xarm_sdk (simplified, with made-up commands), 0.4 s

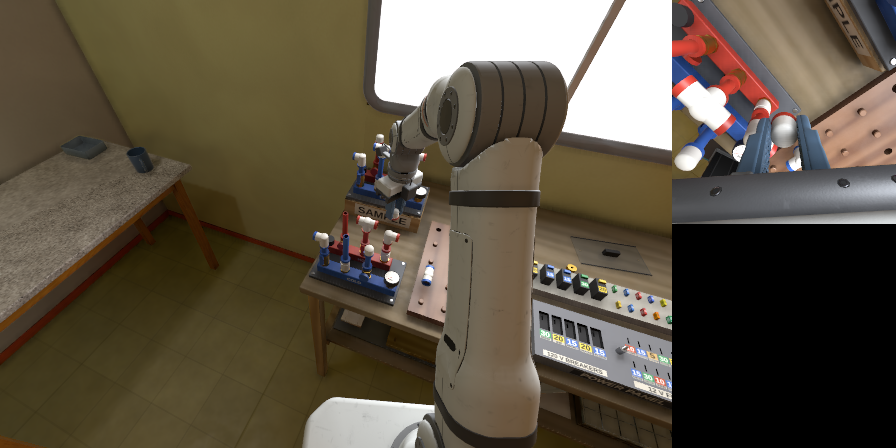R 616 46 169, 0 0 -100, 62 -78 0, 23. Base. Camera 4 157 743, 69 5 -72, 8 -100 0
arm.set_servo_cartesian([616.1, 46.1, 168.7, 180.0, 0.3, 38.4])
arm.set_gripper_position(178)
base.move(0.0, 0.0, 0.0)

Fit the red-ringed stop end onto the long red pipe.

arm.set_servo_cartesian([612.8, 137.6, 206.0, 180.1, 0.4, 30.2])
arm.set_gripper_position(0)
